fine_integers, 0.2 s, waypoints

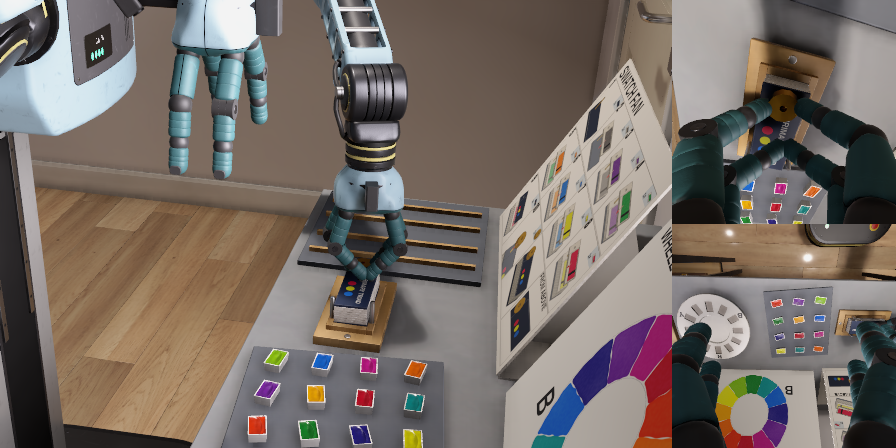R 365 -348 320, 0 0 -100, 0 100 0, 112, tips 19 -66 131, 19 66 131, -19 66 131, -19 -66 131. L 471 -93 59, 1 -8 -100, 98 20 -1, 16, tips 20 15 129, 19 -17 130, -19 -5 126, -19 5 126. Base. Camera 579 -1091 611, -13 89 -44, 99 16 3
36548,-34829,31984,1,-31397,-31,11170,1858,-6586,13115,1857,6572,13121,-1857,6571,13121,-1857,-6571,13121,47113,-9305,5910,19418,23902,-886,1587,1951,1535,12886,1857,-1671,13029,-1857,-458,12570,-1857,485,12586,0,0,0

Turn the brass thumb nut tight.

36557,-34761,32005,1,-31406,-8,11170,1858,-6583,13117,1857,6567,13123,-1857,6567,13123,-1857,-6567,13123,46762,-9333,5844,21611,21916,-965,174,1914,-1166,11382,1857,2727,9732,-1857,2503,10179,-1857,-2510,10139,108,-34,2
